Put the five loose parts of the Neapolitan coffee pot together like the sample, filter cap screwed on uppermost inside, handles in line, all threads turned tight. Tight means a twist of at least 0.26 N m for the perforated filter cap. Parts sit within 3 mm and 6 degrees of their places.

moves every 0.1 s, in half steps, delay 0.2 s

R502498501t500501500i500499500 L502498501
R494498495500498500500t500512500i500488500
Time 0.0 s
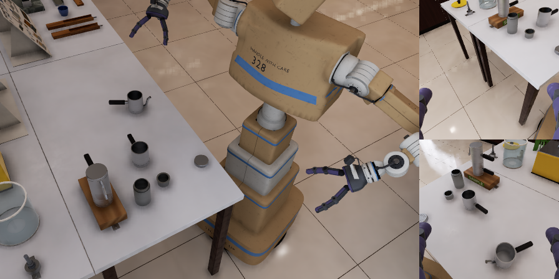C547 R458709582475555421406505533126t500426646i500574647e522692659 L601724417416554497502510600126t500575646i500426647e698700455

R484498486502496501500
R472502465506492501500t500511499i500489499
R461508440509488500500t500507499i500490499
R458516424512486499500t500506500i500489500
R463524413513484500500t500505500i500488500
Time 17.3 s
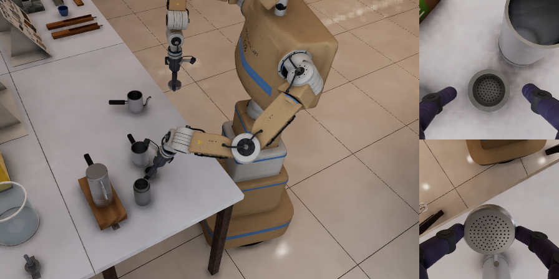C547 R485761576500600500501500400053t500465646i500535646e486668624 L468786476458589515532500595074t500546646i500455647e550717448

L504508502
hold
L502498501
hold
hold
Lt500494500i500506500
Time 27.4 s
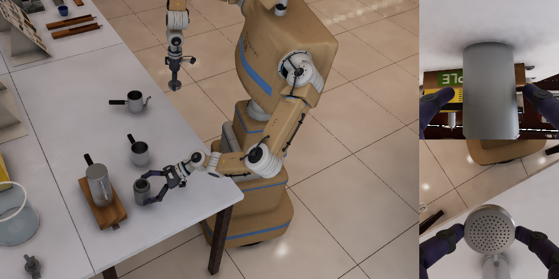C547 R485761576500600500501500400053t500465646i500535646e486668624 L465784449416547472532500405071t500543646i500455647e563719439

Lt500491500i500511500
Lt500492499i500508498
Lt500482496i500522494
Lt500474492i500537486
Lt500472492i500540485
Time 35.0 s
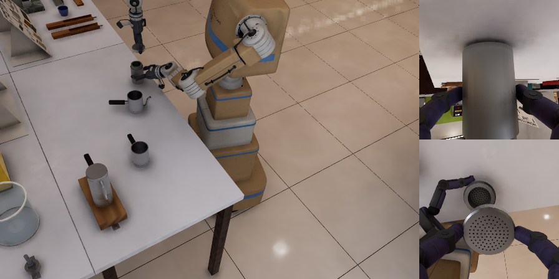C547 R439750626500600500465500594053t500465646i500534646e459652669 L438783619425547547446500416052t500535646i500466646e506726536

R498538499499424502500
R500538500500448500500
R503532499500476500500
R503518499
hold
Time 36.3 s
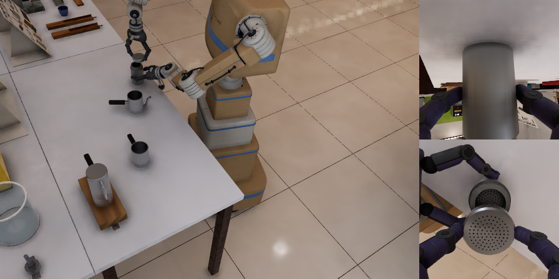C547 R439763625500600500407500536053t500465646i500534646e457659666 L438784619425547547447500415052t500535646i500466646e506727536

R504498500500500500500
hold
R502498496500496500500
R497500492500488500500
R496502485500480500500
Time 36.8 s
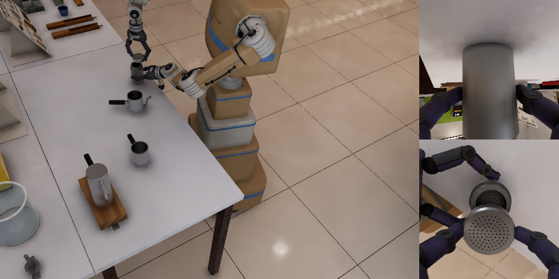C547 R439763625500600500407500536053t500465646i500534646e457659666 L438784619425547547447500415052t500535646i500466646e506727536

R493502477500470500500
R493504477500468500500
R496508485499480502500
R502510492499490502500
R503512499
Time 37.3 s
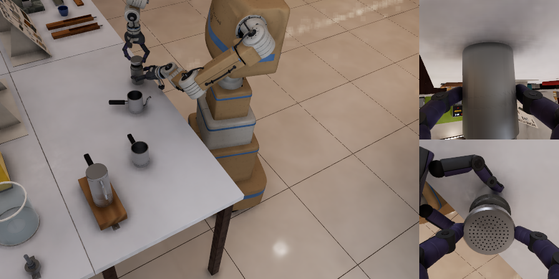C547 R437765621501600500401501516053t500465646i500534646e457660660 L438784619425547547447500416052t500535646i500466646e506727536

R502512501
R502510501
R503506499
R503502499
hold
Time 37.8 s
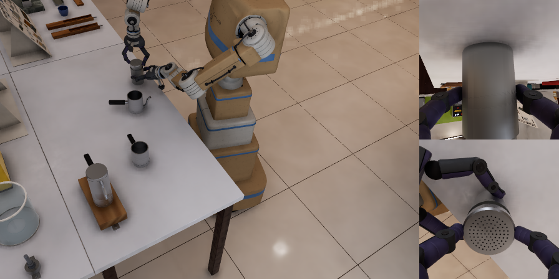C547 R436768620500600500401500511053t500465646i500534646e457663659 L438784619425547547447500415052t500535646i500466646e506727536

hold
hold
R502498501500504500500
R502500501500510500500
R502498501500528500500
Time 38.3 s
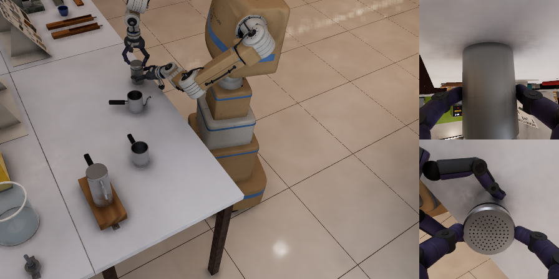C547 R436769620500600500401500511053t500465646i500534646e457664659 L438784619425547547446500416052t500535646i500466646e506727536

R502498501500552500500
R502500501500582500500
R502500501502602501500
R502498501502612501500
R502498501500614500500
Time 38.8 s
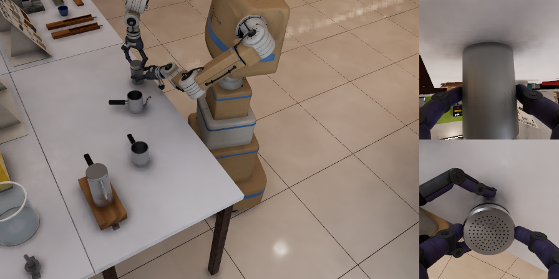C547 R436769620501600500419501558053t500465646i500534646e456666661 L438784619425547547446500416052t500535646i500466646e506727536

R502500501500618500500
R502500501502618501500
R503498499502616501500
R503500499502616501500
R502500501500618500500
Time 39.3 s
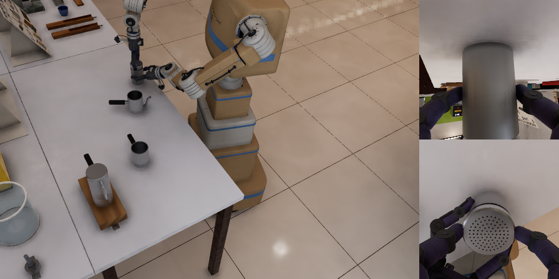C547 R436769620500600500513500599053t500465646i500534646e454673664 L438784619425547547446500416052t500535646i500466646e506727536

R502498501500614500500e498508499
R502498501502614501500
R503500499502616501500e502504492
R504500500500616500500e499496493
R504498502500614500500
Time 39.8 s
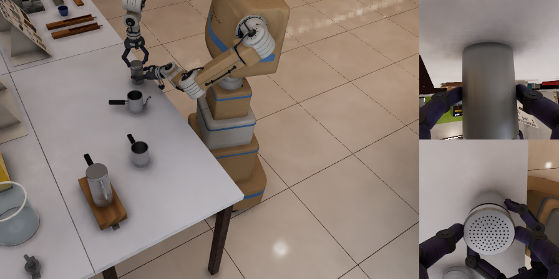C547 R436770620500600500595500533053t500465646i500534646e454678665 L438784619425547547446500416052t500535646i500466646e506727536

R502498501500614500500e500502496
R502500501500618500500e499498493
R503500499500616500500e499502493
R502498501500616500500e502502496
R502498501498614499500e498504499
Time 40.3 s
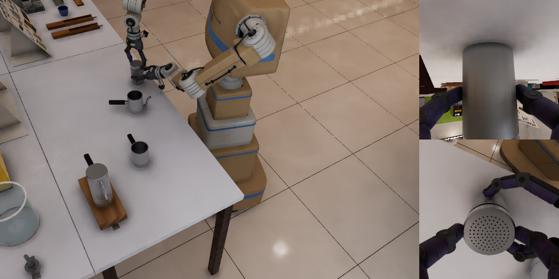C547 R436770620500600500572500431053t500465646i500534646e454677665 L438784619425547547446500416052t500535646i500466646e506727536

R503500499498616499500e499500497
R503500499500616500500e502500495
R503498499500614500500e498504495
R503498499500616500500e503506499
R503500499500616500500e500506496
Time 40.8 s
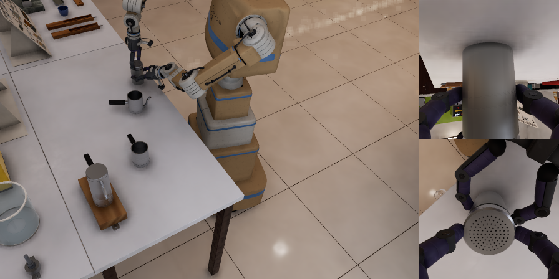C547 R436770620500600500472500404053t500465646i500534646e454677665 L438784619425547547446500416052t500535646i500466646e506727536

R503498499500616500500e503506499
R503498499499612502500
R502500501499592502500e497516501
R502498501500564500500
R503498499500536500500
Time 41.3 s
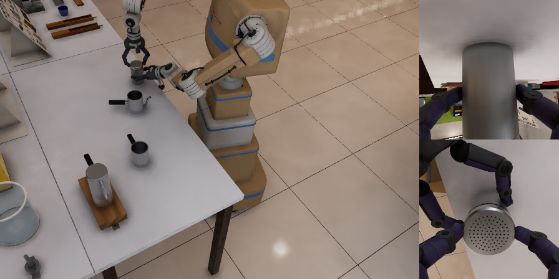C547 R436770620500600500402500478053t500465646i500534646e454679665 L438784619425547547446500416052t500535646i500466646e506727536

hold
hold
R502498501500496500500t500513497i500481496
R502498501500494500500t500504499i500493499
R503498499500492500500t500499500i500501500
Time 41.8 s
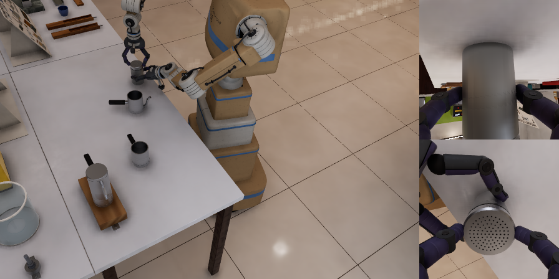C547 R436770620500600500400500500053t500465646i500534646e454680665 L438784619425547547446500416052t500535646i500466646e506727536

R503498499500488500500t500497500i500503500
R503498499500472500500t500496500i500505500
R504498500500450500500t500493500i500508500
R504498500499424502500e500484496
R502496501499402502500t500497500i500504500
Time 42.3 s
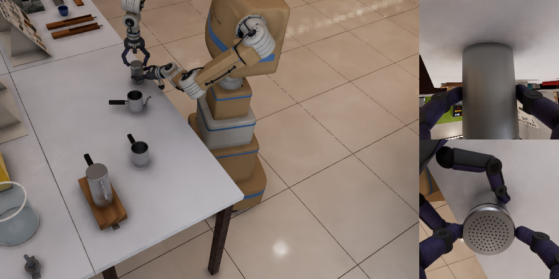C547 R436770620500600500402501482061t500460646i500538646e454680665 L438784619425547547446500416052t500535646i500466646e506727536

R503496499500394500500
R503496499500394500500e503476488
R503498499500390500500
R502496501500390500500
R502496501500390500500
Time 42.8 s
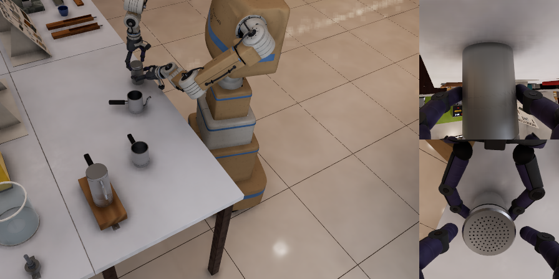C547 R436770620500600500457500410070t500456646i500543646e454674664 L438784619425547547446500416052t500535646i500466646e506727536

R504498502500392500500
R503498499500392500500
R503496499500390500500e503498488
R503496499500388500500
R504498502500390500500e500500500
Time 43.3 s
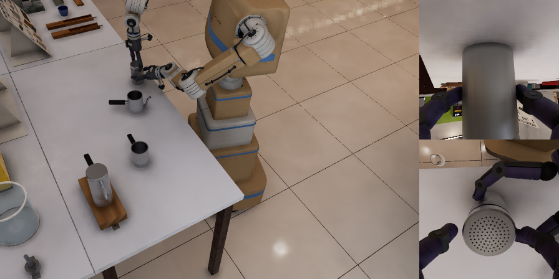C547 R436770620500600500555500417070t500456646i500543646e455669662 L438784619425547547446500416052t500535646i500466646e506727536

R502498501499392502500e500506500
R502496501499390502500e500502500
R503496499500390500500e501504494
R504498500500390500500e500510496
R503498499500392500500
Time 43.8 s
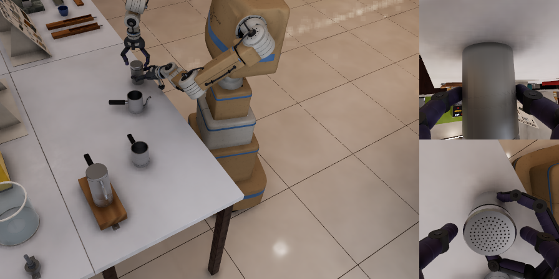C547 R436770620500600500600500495070t500456646i500543646e455669662 L438784619425547547446500416052t500535646i500466646e506727536

R502498501499392502500e501498498
R503496499499390502500e499504502
R504496502500392500500e500504500
R503496499500390500500e502504492
R503498499500392500500e500504496
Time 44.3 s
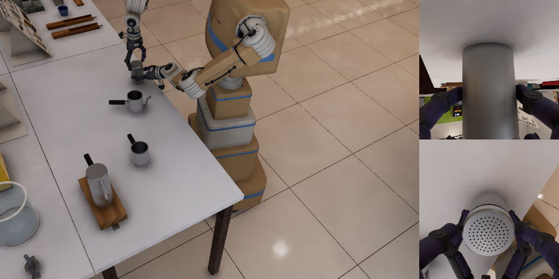C547 R436770620500600500545500589070t500456646i500543646e455669662 L438784619425547547446500416052t500535646i500466646e506727536

R503498499499392502500e500506496
R502498501499392502500e501502498 Le500502500
R502496501500392500500e501500498
R503498499500392500500
R503496499500390500500
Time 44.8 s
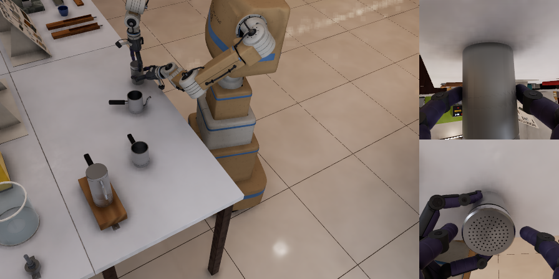C547 R436770620500600500455500589070t500456646i500543646e455669661 L438784619425547547446500416052t500535646i500466646e507727536

R504496502500394500500
R504498500500414500500
R500498500500440500500
R502496501500468500500e505490489
hold
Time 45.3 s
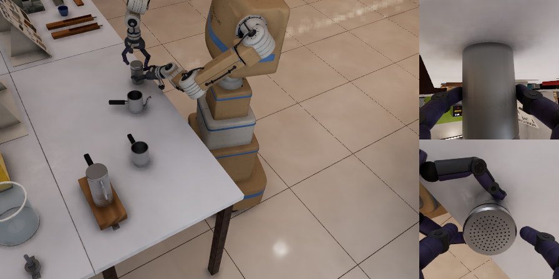C547 R437770620500600500400500508070t500456646i500543646e457665659 L438784619425547547446500416052t500535646i500466646e506727536

hold
hold
R503498499500504500500t500512500i500489500
R503498499500506500500t500507499i500490499
R502498501500508500500t500503500i500496500
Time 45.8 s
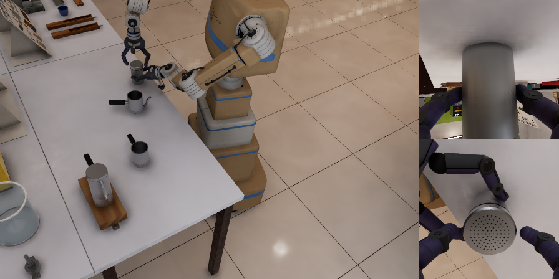C547 R437770620500600500400500500070t500456646i500543646e458663658 L438784619425547547446500416052t500535646i500466646e506727536

R502498501500512500500t500502500i500497500
R502496501500528500500t500514498i500482497
R503496499500548500500t500525494i500466490
R503498499500576500500t500529491i500460485
R503498499500598500500t500526492i500464487
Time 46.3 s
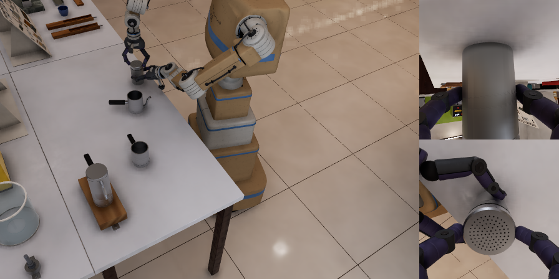C547 R437770620501600500402501518054t500465646i500535646e457664658 L438784619425547547446500416052t500535646i500466646e506727536

R502498501500610500500t500525493i500465489e490534517
R502498501502610501500t500523494i500468491
R502498501502608501500t500521495i500470492
R502498501502610501500t500520495i500471492
R502498501500608500500t500519495i500472492
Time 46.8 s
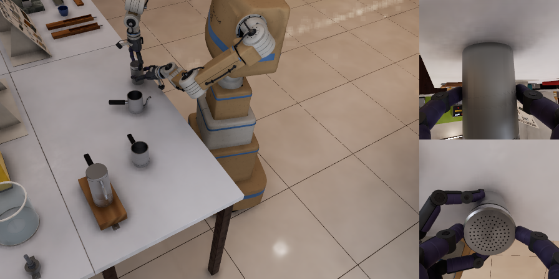C547 R436770620501600500447500585052t500466646i500535646e455671662 L438784619425547547446500416052t500535646i500466646e507727536

R502498501500610500500i500473493
R502498501502608501500
R502498501502608501500
R504498502500608500500e498504499
R504498502500610500500e500492496
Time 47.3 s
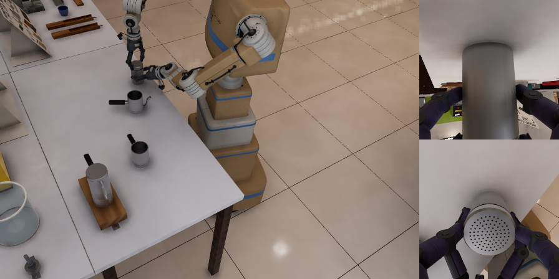C547 R436770620500600500556500583053t500466646i500535646e454677664 L438784619425547547446500416052t500535646i500466646e507727536

R504498502500608500500
R502498501500606500500e499506497
R503498499500610500500e500494491 Li500541486
R504496500501608498500
R504496500501610498500e500506496
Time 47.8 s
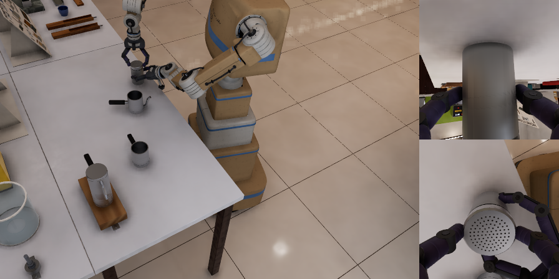C547 R436771620500600500600500495053t500466646i500535646e454678665 L438784619425547547446500416052t500535646i500466646e507727536

R503498499500608500500e500504496
R503498499500610500500e500502496
R503498499500608500500t500518496i500474493e501498494
R504498500500610500500
R503498499500608500500e502500496
